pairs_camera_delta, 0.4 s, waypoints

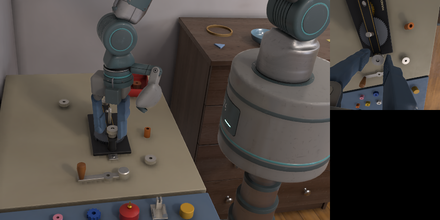R -111 51 1011, -3 86 51, 97 15 -20, 38. Base. Camera 652, 10 -85 -52

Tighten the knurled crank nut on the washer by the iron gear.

position x=-3 y=-8 z=+12 rotation rx=+5.1 ry=-43.9 rz=-27.3
